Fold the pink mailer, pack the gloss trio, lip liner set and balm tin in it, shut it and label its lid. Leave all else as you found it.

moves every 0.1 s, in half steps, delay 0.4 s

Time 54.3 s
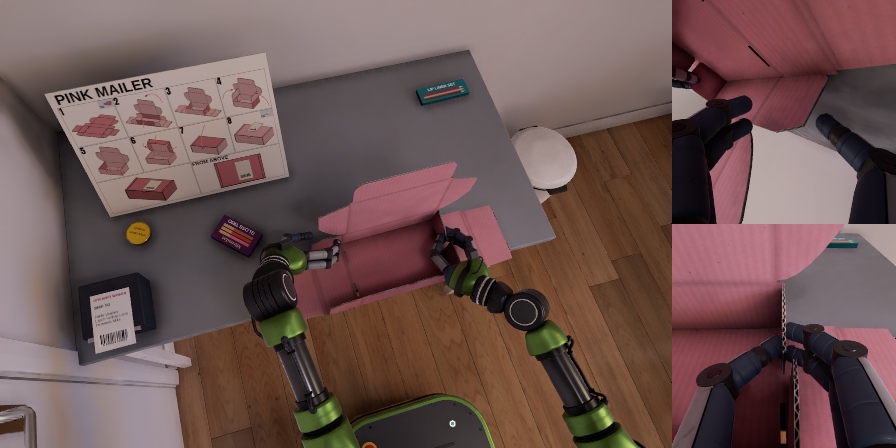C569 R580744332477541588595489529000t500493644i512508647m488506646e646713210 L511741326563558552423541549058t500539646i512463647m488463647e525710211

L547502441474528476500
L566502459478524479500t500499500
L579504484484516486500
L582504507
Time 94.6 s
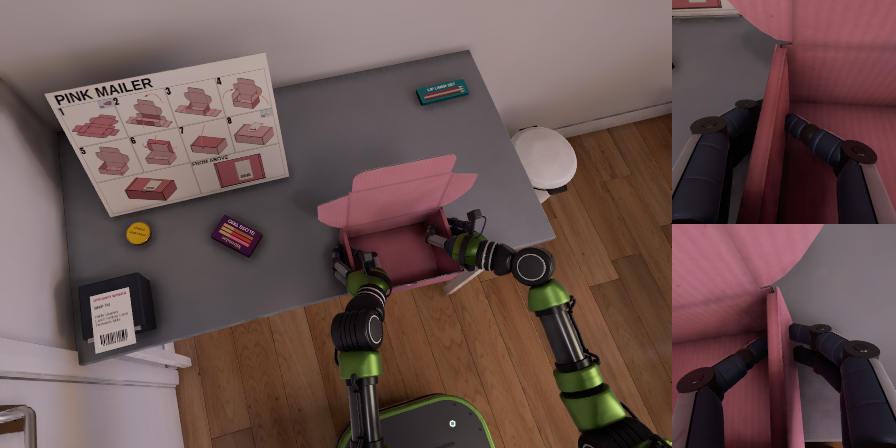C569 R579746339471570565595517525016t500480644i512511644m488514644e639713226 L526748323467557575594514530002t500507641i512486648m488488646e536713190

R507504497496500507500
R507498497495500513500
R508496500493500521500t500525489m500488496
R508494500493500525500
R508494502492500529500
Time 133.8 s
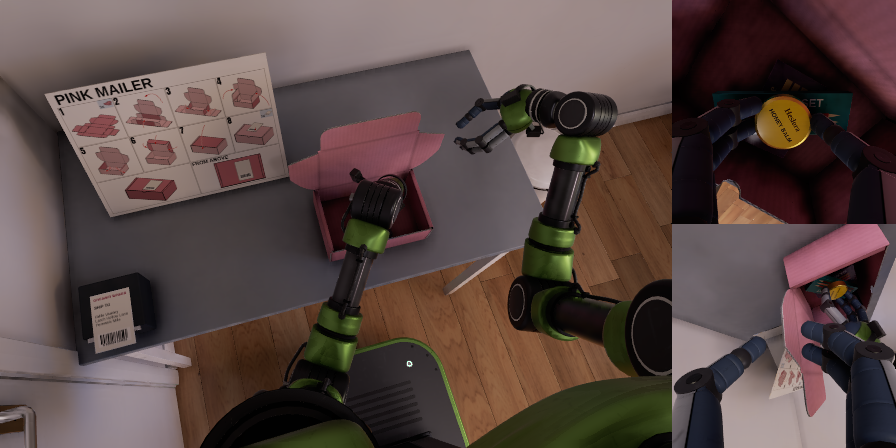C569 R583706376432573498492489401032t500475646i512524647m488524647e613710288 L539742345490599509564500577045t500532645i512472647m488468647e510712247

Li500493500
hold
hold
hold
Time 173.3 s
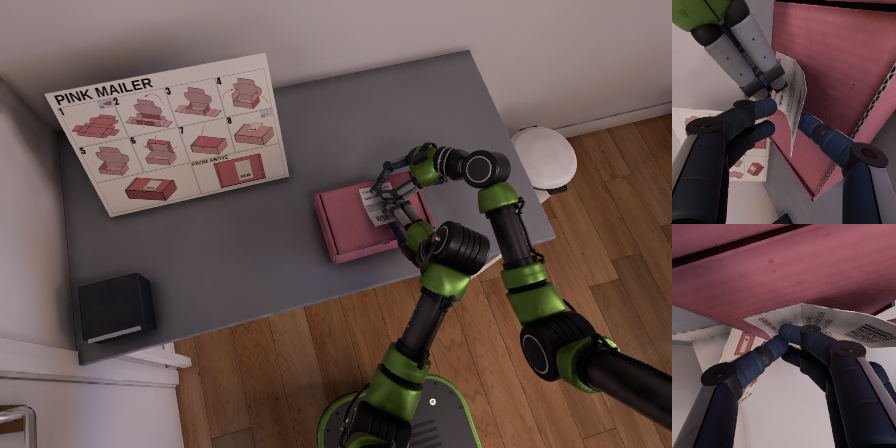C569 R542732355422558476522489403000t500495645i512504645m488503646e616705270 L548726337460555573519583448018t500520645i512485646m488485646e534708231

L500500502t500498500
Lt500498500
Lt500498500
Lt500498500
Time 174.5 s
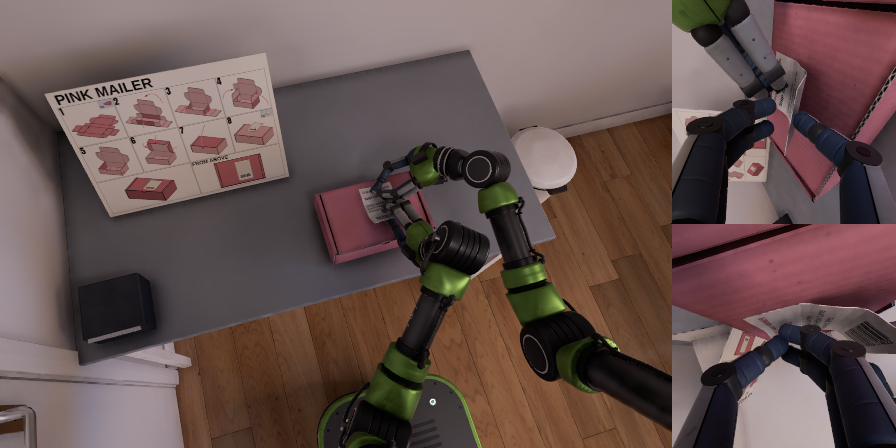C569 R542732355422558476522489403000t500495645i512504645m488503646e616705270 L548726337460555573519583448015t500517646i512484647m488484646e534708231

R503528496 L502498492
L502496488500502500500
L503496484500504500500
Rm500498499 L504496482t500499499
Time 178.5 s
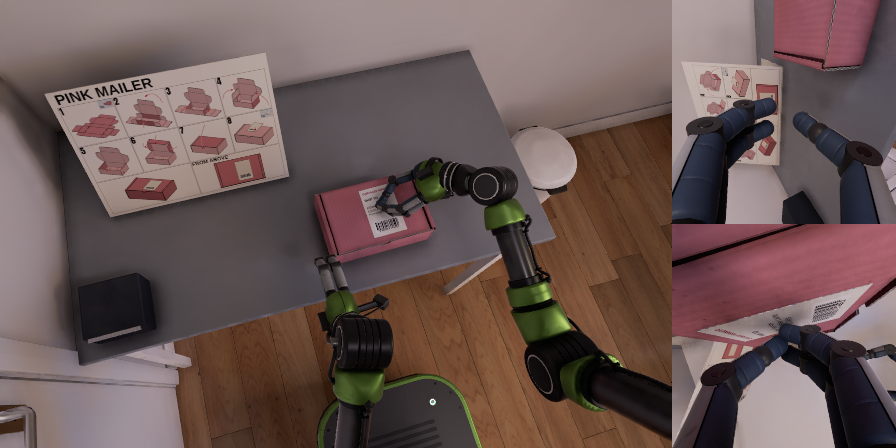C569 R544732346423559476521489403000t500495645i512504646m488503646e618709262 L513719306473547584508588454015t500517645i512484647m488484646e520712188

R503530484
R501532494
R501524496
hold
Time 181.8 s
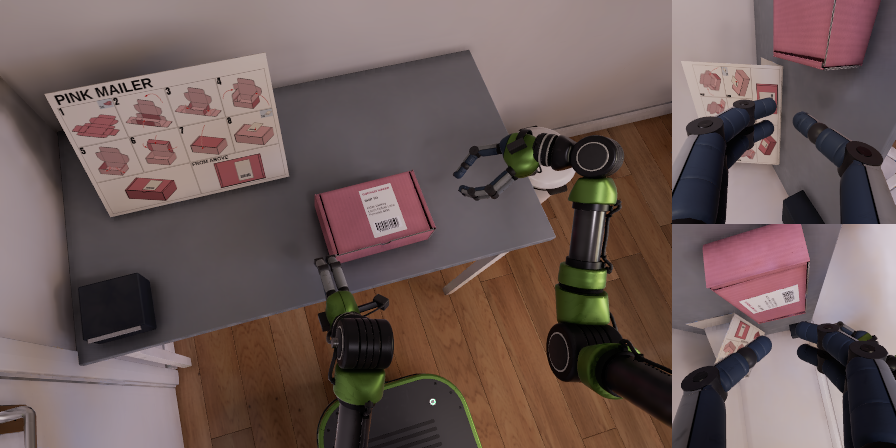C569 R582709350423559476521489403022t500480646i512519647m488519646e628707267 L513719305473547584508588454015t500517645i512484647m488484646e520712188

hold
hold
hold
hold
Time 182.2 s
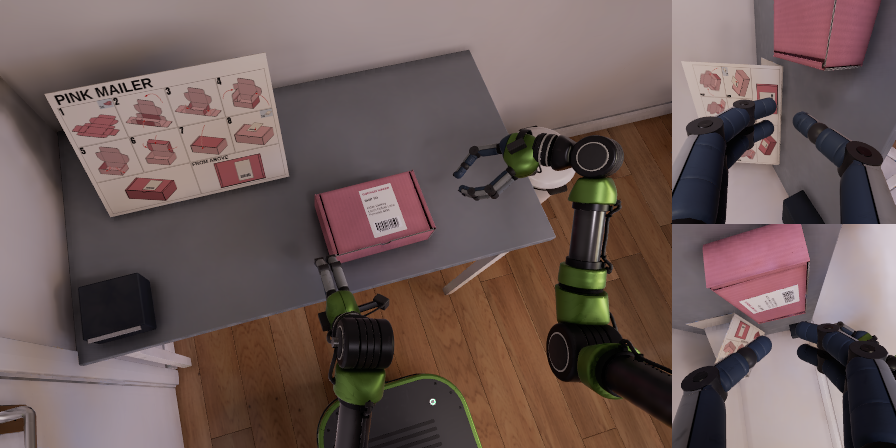C569 R582710350423559476521489403022t500480646i512519647m488519646e628707267 L513719305472547584508588454015t500517645i512484647m488484646e520712188

hold
hold
hold
hold
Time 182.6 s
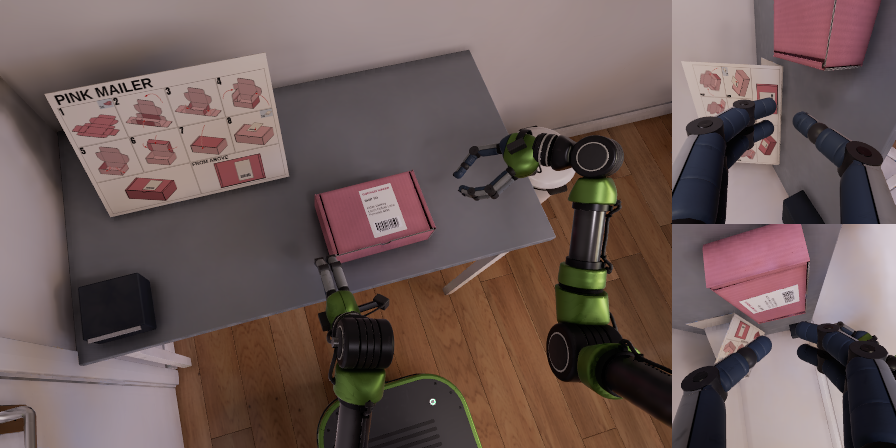C569 R582710350423559476521489403022t500480646i512519647m488519646e628707267 L513719305473547584508588454015t500517645i512484647m488484646e520712188

done
